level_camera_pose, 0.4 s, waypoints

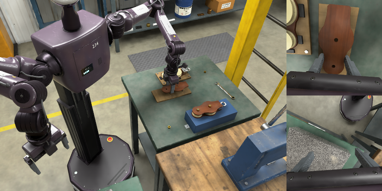R -316 736 412, 0 100 0, 61 0 79, 110. L 158 1009 1033, 0 100 0, 34 0 -94, 53. Base. Camera 1058, 0 72 69, 100 0 0
R421684353500600500561500579110 L539752508500600500534500406053 B500500500

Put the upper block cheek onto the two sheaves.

L540743526500600500535500406043
